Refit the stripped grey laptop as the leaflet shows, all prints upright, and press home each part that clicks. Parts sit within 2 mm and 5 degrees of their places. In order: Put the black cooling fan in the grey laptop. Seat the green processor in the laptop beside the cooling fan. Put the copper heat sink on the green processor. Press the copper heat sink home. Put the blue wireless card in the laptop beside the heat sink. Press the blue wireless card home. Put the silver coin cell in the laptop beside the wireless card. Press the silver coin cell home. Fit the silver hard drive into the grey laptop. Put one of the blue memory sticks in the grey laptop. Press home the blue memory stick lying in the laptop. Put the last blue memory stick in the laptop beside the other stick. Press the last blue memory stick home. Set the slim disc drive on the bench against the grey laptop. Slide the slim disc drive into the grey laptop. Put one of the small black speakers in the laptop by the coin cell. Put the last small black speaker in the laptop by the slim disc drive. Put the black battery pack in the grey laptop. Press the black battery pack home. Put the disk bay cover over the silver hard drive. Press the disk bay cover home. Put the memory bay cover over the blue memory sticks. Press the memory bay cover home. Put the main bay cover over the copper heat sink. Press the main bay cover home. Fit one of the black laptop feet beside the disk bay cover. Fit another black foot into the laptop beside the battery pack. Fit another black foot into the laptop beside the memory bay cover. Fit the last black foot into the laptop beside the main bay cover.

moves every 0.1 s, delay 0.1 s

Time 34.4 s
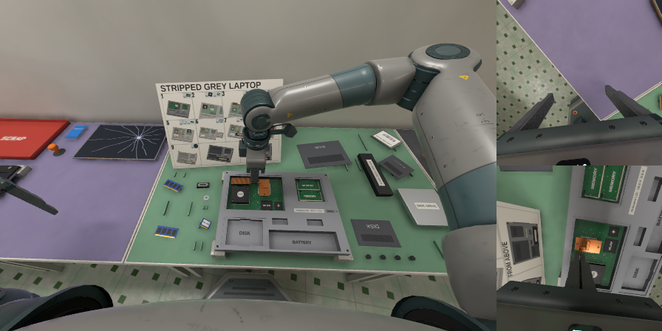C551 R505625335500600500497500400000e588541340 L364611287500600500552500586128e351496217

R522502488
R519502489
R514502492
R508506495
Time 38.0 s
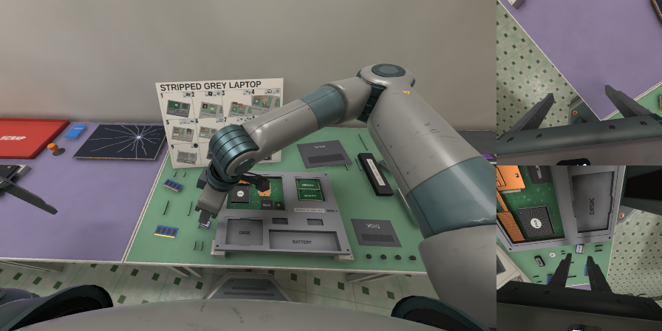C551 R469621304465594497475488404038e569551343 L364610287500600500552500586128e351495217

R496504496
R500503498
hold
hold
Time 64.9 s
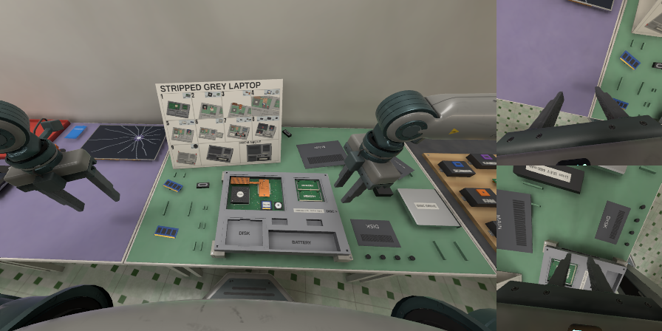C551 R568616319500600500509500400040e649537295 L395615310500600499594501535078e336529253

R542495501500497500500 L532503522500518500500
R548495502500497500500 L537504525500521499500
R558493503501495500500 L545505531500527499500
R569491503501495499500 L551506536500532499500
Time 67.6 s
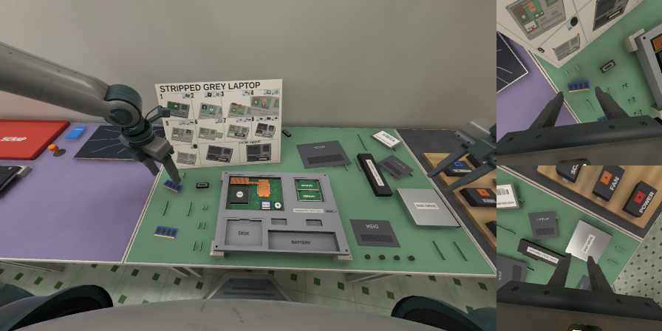C551 R636609324500600500527500404040e666548245 L432623337500600500592500460078e370505307

L498530501
L498534501
R499498499 L498529500
L499522500
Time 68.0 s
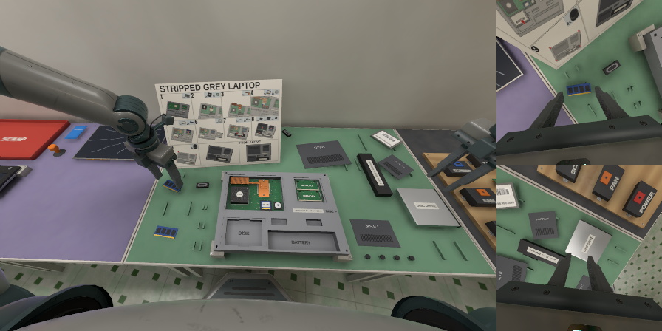C551 R636609324500600500527500404040e666548245 L431631338500600500592500460078e372509311

L500512499500501499500
hold
hold
L499499499500500500500
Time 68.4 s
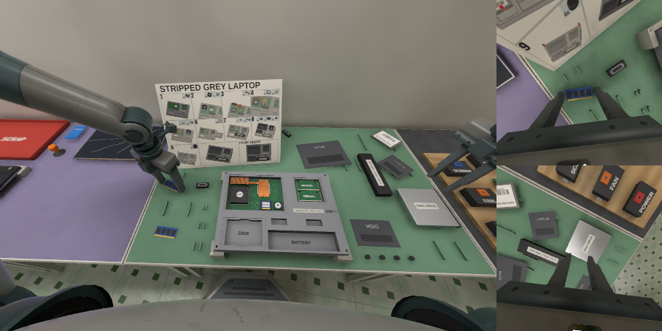C551 R636608324500600500527500404040e666548244 L431637338500600500591500459078e373512314

hold
hold
L499499499500500500476
hold
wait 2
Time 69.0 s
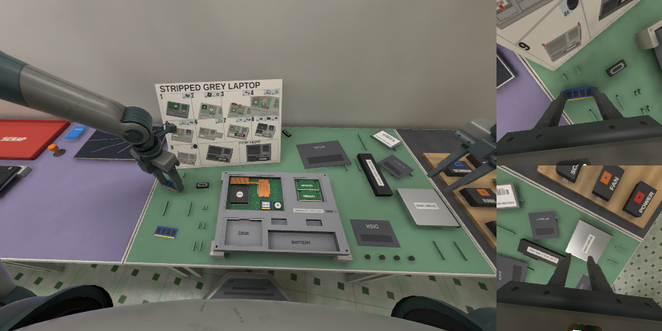C551 R636608324500600500527500404040e666548245 L431637338500600499591500459066e373512314

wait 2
R501501510500499499540 L500490500e497497496
R503503522500498499540 L499479499
R506506541500496498540 L496467498500498500500
R508508554500495497538e491486551 L491462496500495500500
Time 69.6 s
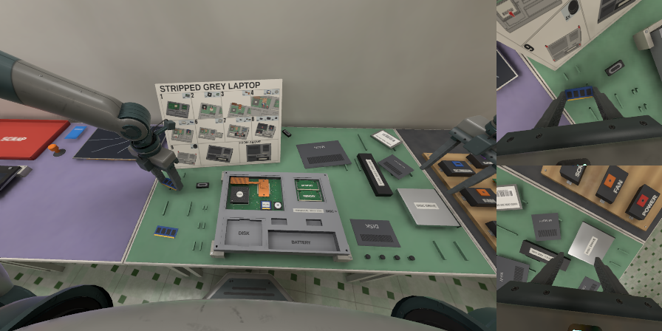C551 R637609328501600500528499404080e666548247 L431633338500600500591500459066e372511313

R510509564500494497500e487484560 L484462494500486500500
R510509568500494496500e483484563 L478467492500478500500
R510509571500495496500e478488567 L475475490500475500500
R510509572501495496500e474490567 L477480490500477500500
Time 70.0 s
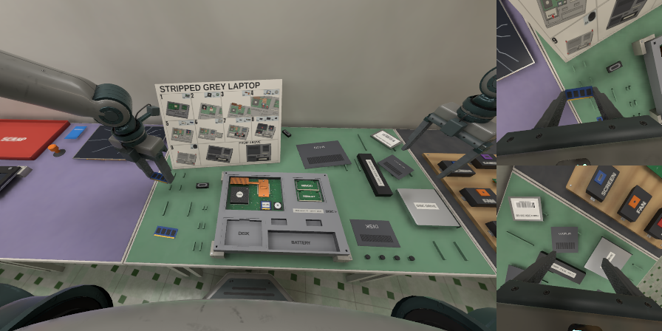C551 R640613349504600499535497406114e662543265 L426621336500600500597500475066e366505303

R511509572501494496500e471496565 L482486492499483500500
R511510571501494496500e467499564 L487490495499488501500
R511510569501494496500e463501563 L492494497500493501500
R510511566501494495500
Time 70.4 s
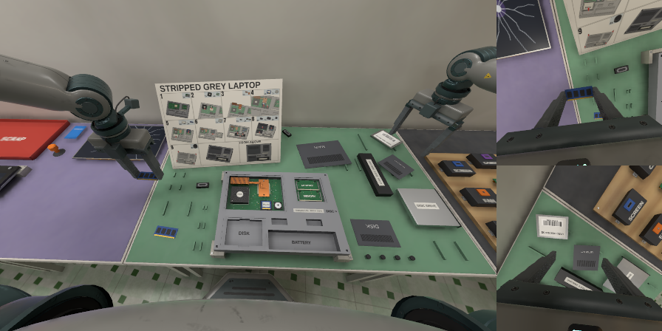C551 R644616373507600498541496409114e653541288 L421616334500600500600500495066e361503294

R509510557501494496500 L498499499500499500500
R507509547501495496500
R505508534
R504508523
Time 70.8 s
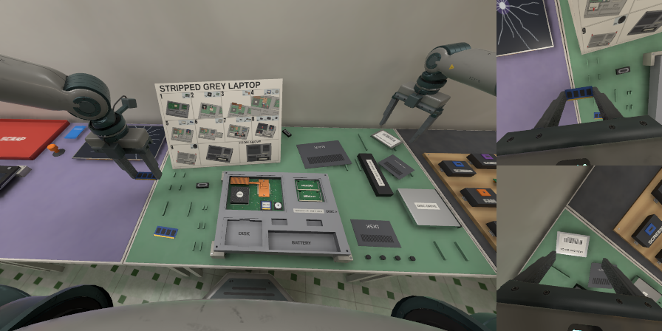C551 R647620392511599499546494411114e640543306 L420616334500600499600500497066e360503293

R502506512
R501504505
R500502500
R500501499501500500500
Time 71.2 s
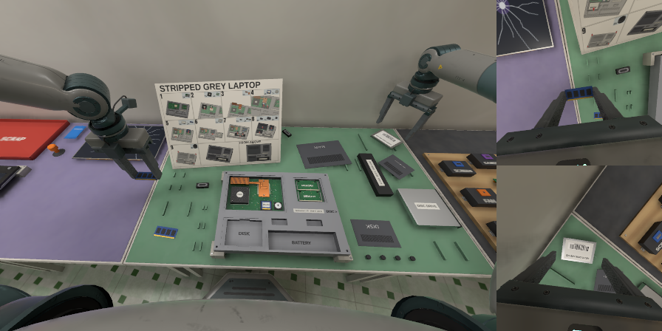C551 R647622397512599499546494412114e635545312 L420616334500600499600500497066e360503293

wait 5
R500498498
hold
hold
R500499498
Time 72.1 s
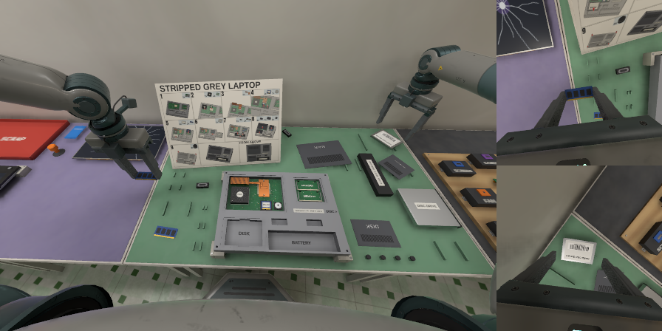C551 R648623397512599500546494412114e635545312 L420616334500600499600500497066e360503293

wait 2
R500508499
R499517499500501500500
R499527499
R499530499
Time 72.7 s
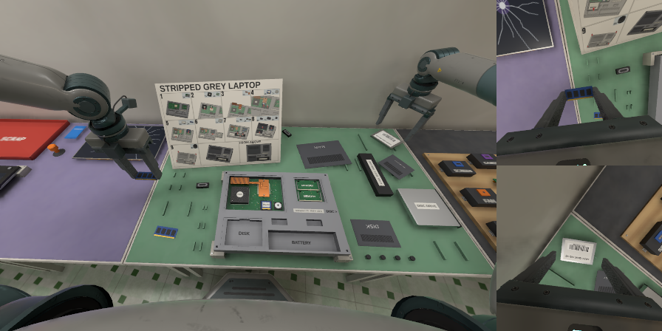C551 R648625397512599500546494412114e635546312 L420616334500600500600500497066e360503293

R500526499
R500519499
R499510499
R499504499
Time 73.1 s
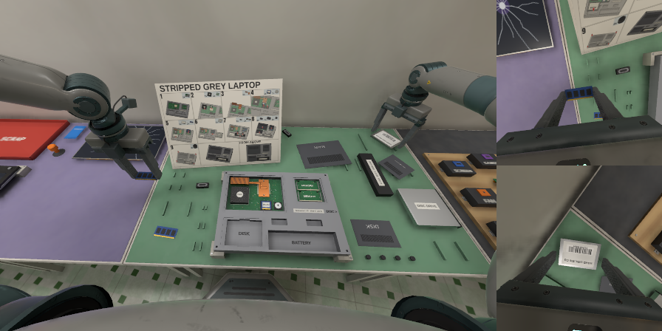C551 R648634397512599500546494411114e634551313 L420616334500600499600500497066e360503293

hold
hold
hold
R500499499500500500473
hold
